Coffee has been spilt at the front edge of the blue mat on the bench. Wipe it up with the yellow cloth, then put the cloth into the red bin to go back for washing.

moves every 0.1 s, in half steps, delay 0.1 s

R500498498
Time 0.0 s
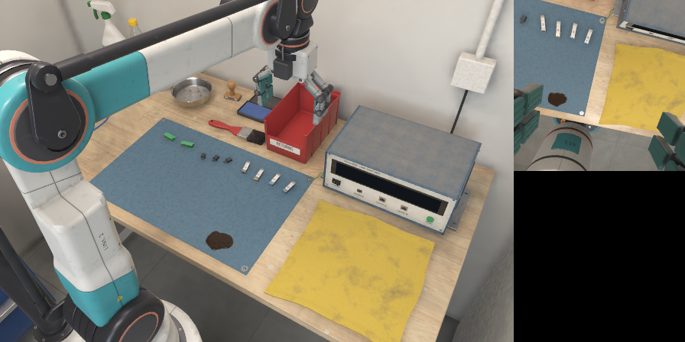C545 R509646438500600500584500446120e433568345

R507506489
R518522476
R532540461
R543554447
R549564443
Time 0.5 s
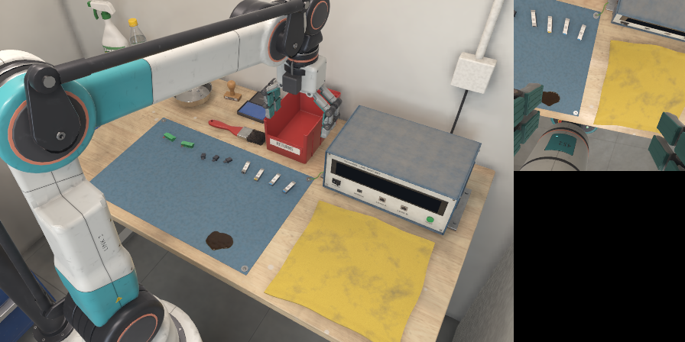C545 R516654431500600500585500447120e434568345

R549566443
R547566445
R547566447
R545570447
R543572449
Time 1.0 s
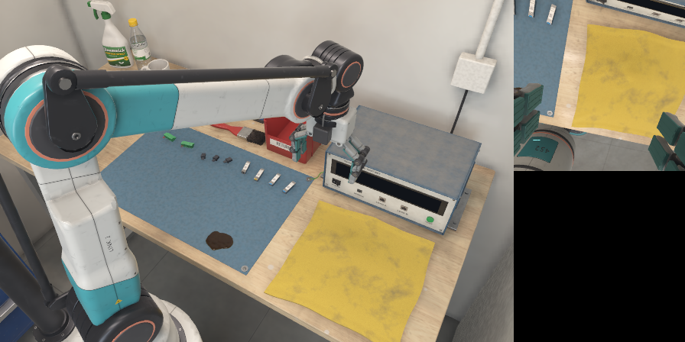C545 R528672417500600500585501447120e439568347

R541572452
R540574454
R536578456
R534580458
R530582463
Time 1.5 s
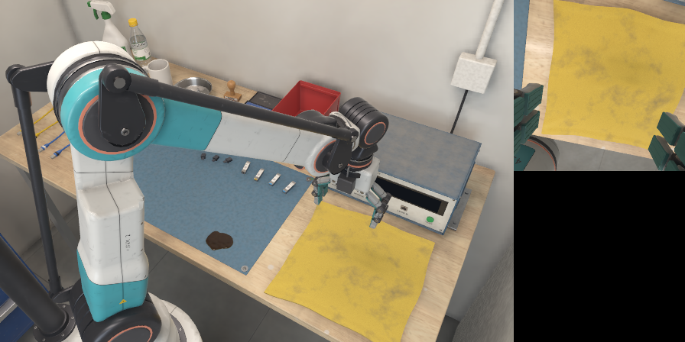C545 R539695405500600500585500447120e451571352

R527584467
R521582472
R516578478
R509566487
R503552494
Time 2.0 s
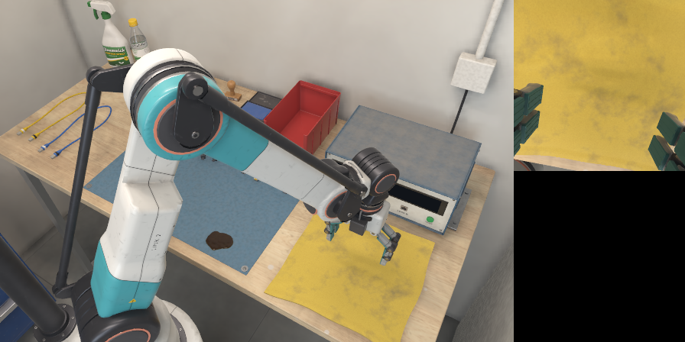C545 R546718397500600500585500447120e469578358

R502540496
R500528496
R498514498
hold
R498498500
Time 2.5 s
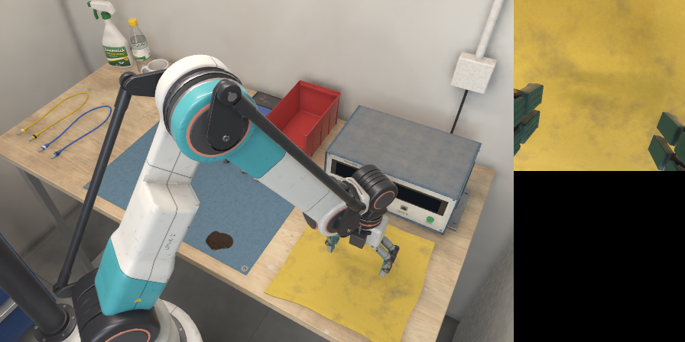C545 R547727396500600500584500447120e477583362

hold
hold
hold
R498496498
R496494498
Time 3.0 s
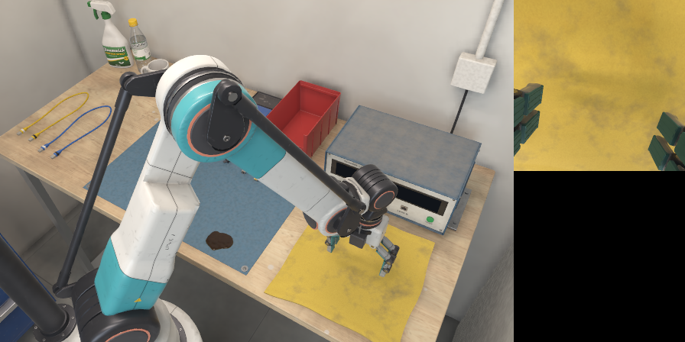C545 R547727396500600500584500447120e477583362

R496494498
hold
hold
R498500500
R498510500e502514502
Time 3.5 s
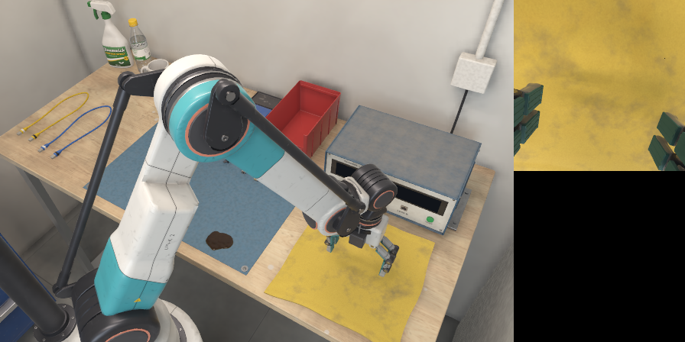C545 R547727396500600500584500447120e477583362

R498524498e500530500
R498536498e500542500
R498538498e500544500
R498532500e500536500
R498516500e500522500
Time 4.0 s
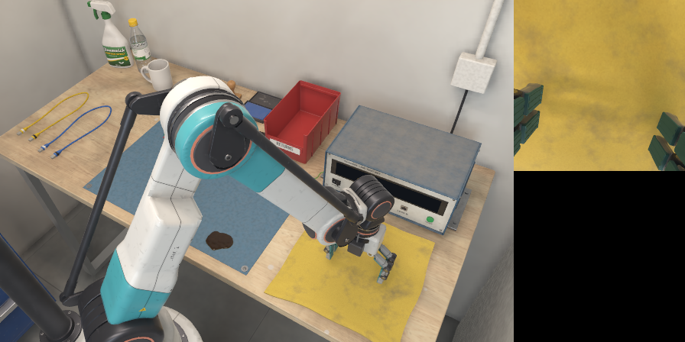C545 R547736396500600500584500447120e477591362

hold
hold
hold
hold
hold
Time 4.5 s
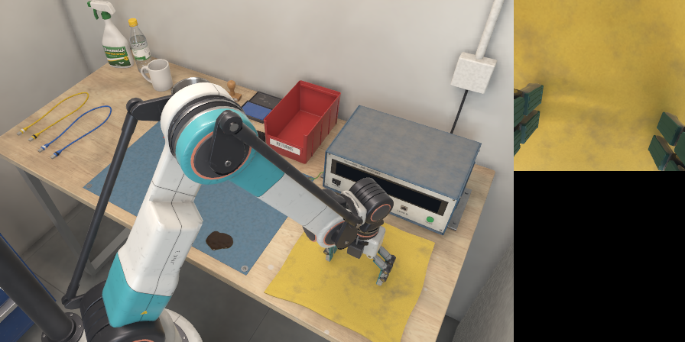C545 R547737396500600500584500447120e476593362

R498500498
R498506498
R498508498
R498508500
R498508500
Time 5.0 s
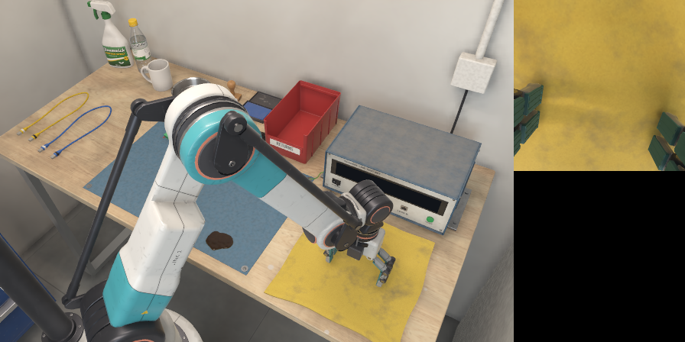C545 R547739396500600500584500447120e478594362

R498508498
R498508498
R498508500
R498498500
hold
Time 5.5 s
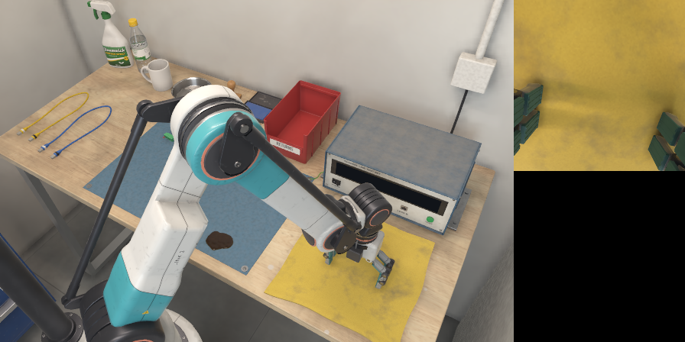C545 R547741396500600500584500446120e479595363

hold
R498498498
hold
hold
R498498500500500500460
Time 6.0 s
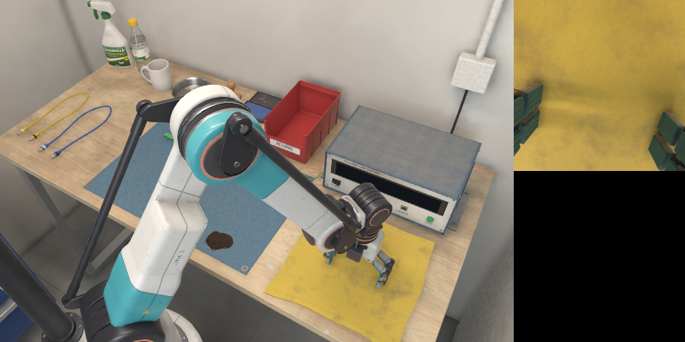C545 R547741396500600500584500446120e479595363

R498496500500500500490
R498496498500500500490
R498500498500500500490
R500498500500500500490
R498498498500500500490
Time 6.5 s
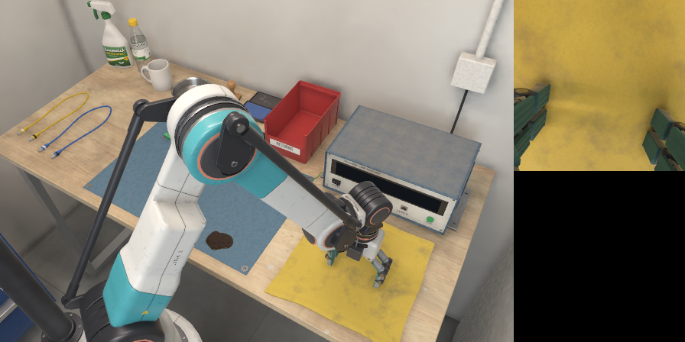C545 R547739396500600500584500446107e478595363

R498500498500500500490
R498500498500500500490
R498502500500500500490
R498502500500500500490
R498504498500500500490
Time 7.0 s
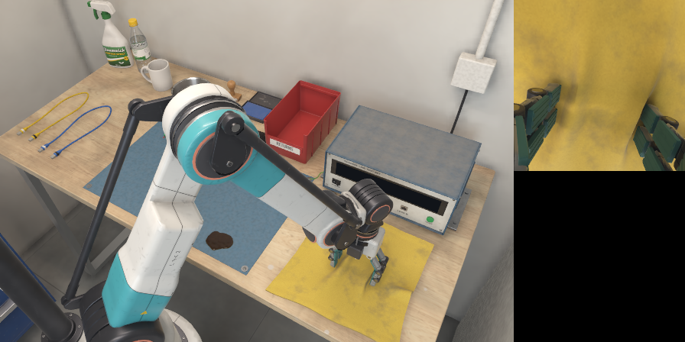C545 R546738396500600500584500446090e477594362

R500504498500500500490
R500504498500500500490
R500504498500500500490
R498506500500500500490
R498506500500500500490
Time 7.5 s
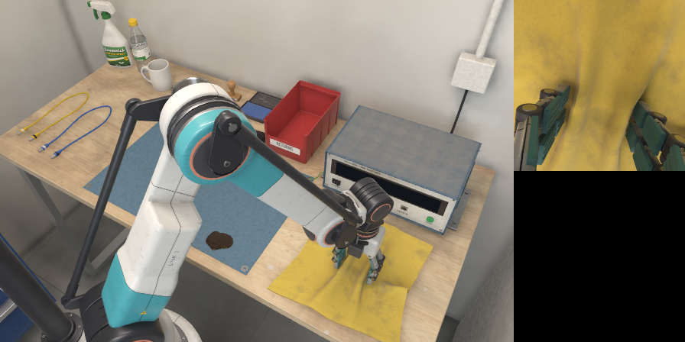C545 R547737396500600500584500446072e476593362

R498506498500500500490
R500506498500500500490
R500504498500500500490
R498506498500500500490
R498506500500500500490
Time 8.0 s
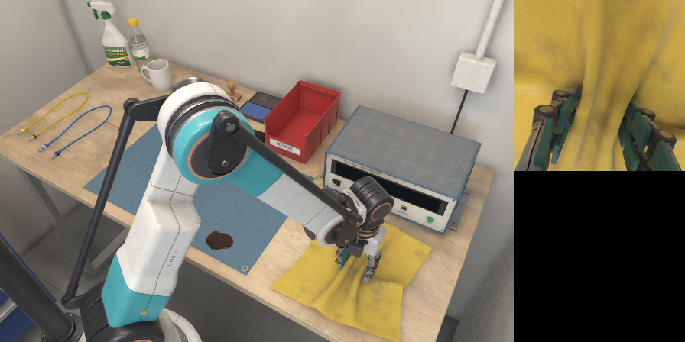C545 R547736396500600500584500447052e476593361

R498504500500500500490
R500504498500500500490
R500504498500500500490
R498504498500500500490
R498504498500500500490
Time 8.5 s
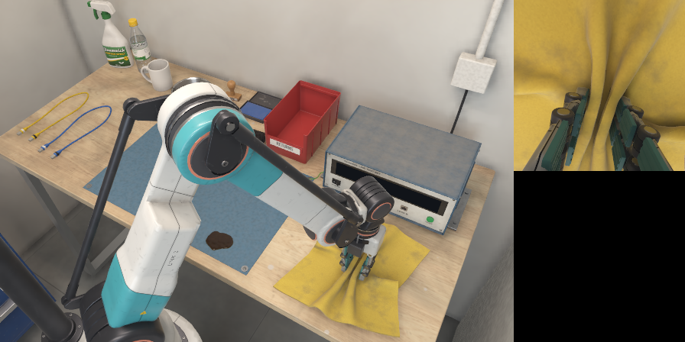C545 R547736396500600500584500447029e476593361

R498504498500500500490
R498502498500500500490
R498502500500500500490
R498502500500500500492
R496494498500500500493
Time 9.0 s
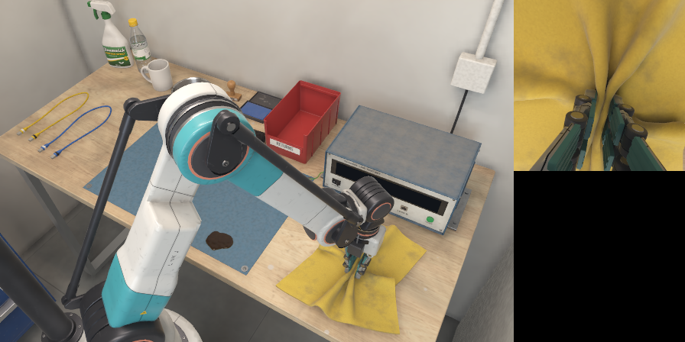C545 R547736396500600500584500446014e476593361

R488476499500500498493
R474456501502500498493
R450436503
R428428505
R412438505500500500500
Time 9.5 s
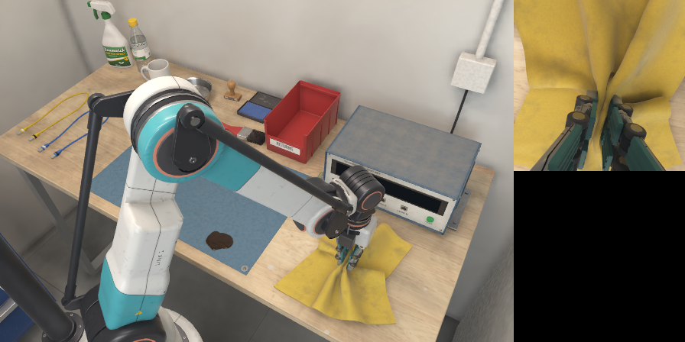C545 R537724397501600500584500446013e461585356

R402454506
R394470509
R392484509
R392496509
R391506511
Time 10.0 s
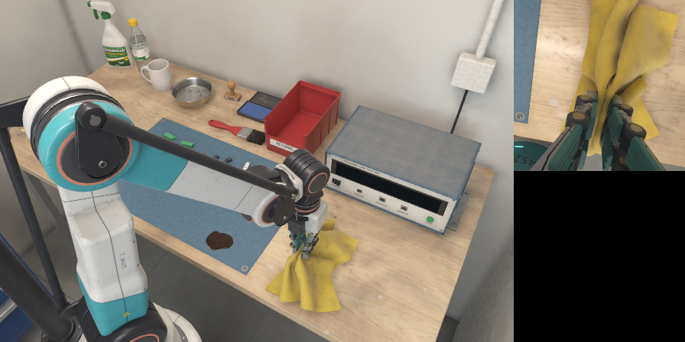C545 R508717400501600500584499446013e439579347

R393514515
R395522519
R398528520
R402534522
R412536525
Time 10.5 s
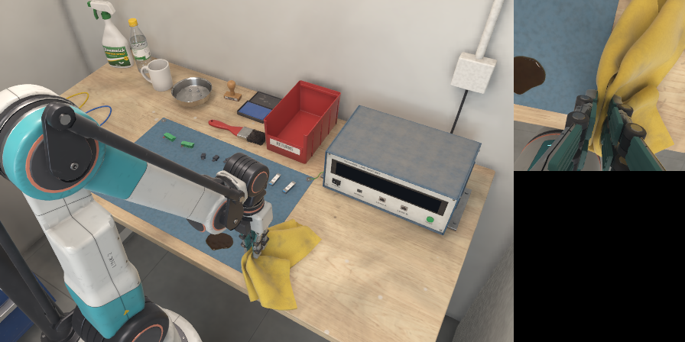C545 R482723404502600500584499446013e433578344

R424536526
R442532524
R456528521
R467522515
R479514510
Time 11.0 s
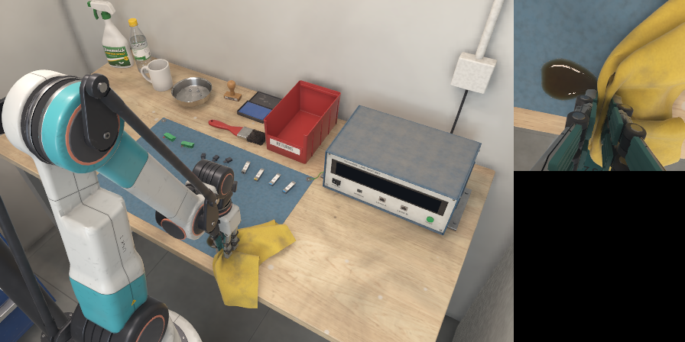C545 R465732411501600500584499446013e436580355

R488506503
hold
hold
hold
hold
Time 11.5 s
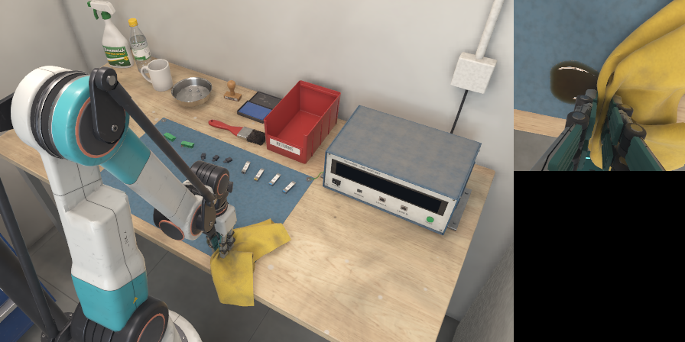C545 R463733412501600500584499446013e437580358

hold
R498500500
R492504503500500502500
R487508507
R479506512
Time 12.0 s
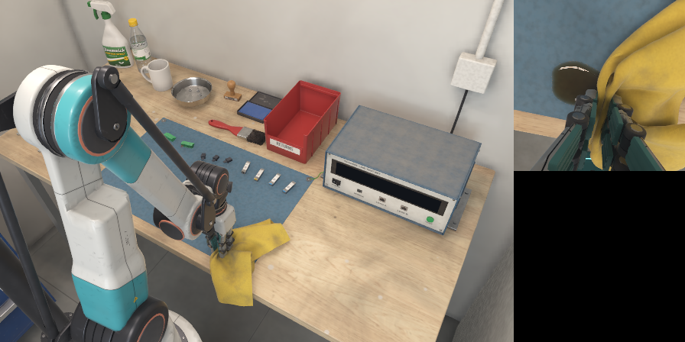C545 R462734413501600500584499446013e437581360

R470504517
R462504522
R458504524
R458502526
R458502526
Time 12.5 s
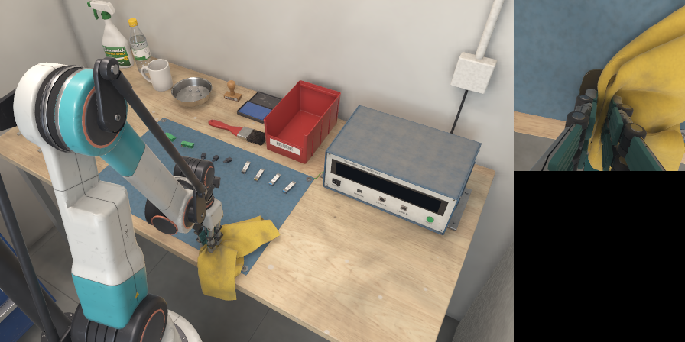C545 R454735418501600499584499446013e436581362

R458504526
R463504530
R476504537
R490504541
R514504535
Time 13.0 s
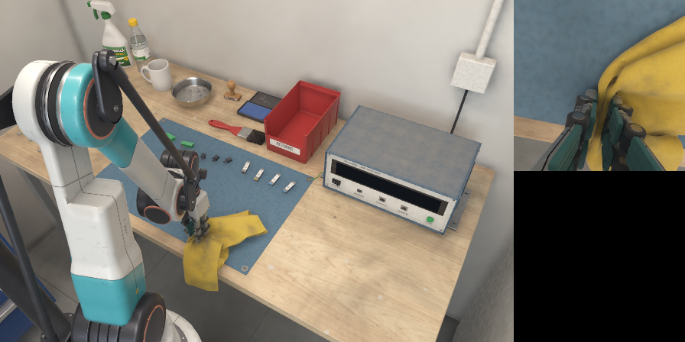C545 R446735427500600499584499446013e433583368

R531504525
R541502504
R545502487
R548502475
R547504471
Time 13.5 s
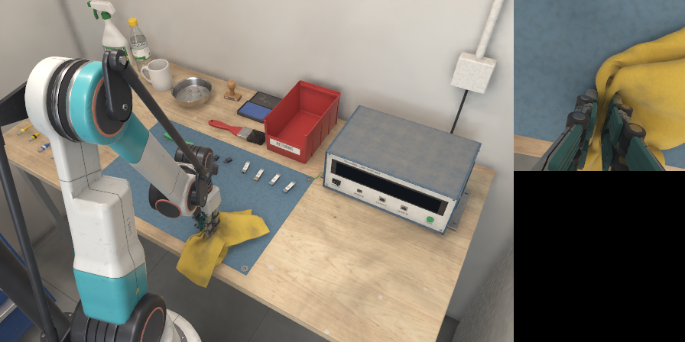C545 R455735428499600500584501446012e437583368

R545504469
R545504469
R547504469
R547504469
R545504469
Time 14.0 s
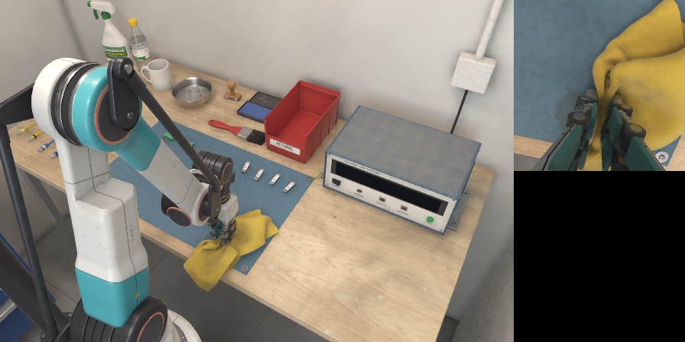C545 R464735422499600501584502446012e440583366

R545504471
R545504471
R545504469
R541504472
R534504476
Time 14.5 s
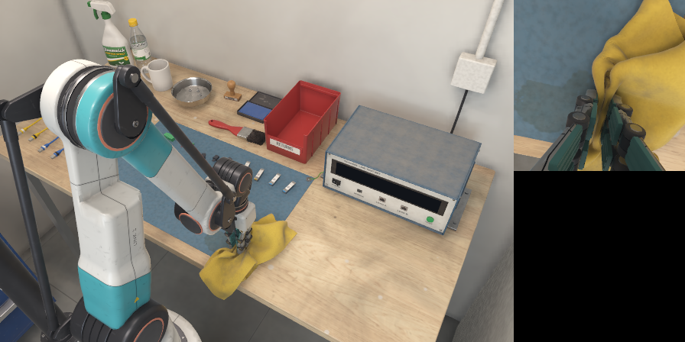C545 R475735415499600501584502446012e443582363

R521504486
hold
hold
hold
hold
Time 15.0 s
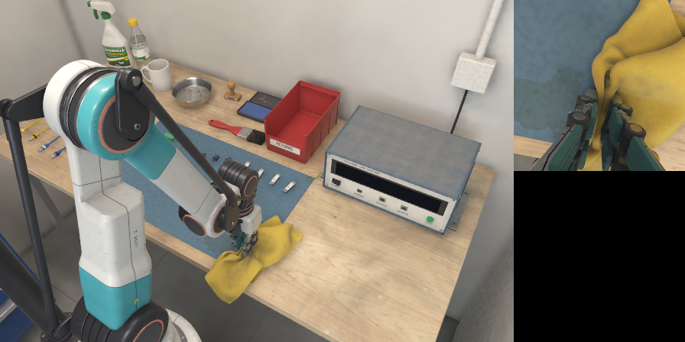C545 R478735413499600500584501446012e445582363

hold
hold
R502494500500500500500
R505476508
R510454519
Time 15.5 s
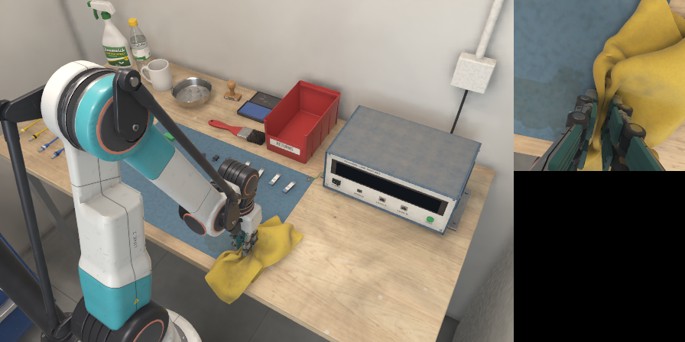C545 R478734414499600500584501446012e444582362

R515428533
R518410542
R521404548
R523406550
R524408554
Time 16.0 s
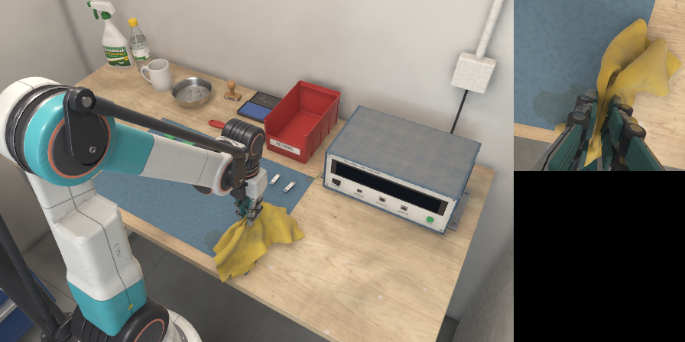C545 R483712425499600500584501446012e435579349

R524410558
R526414562
R529418565
R531422571502498500500
R534426575504498500500
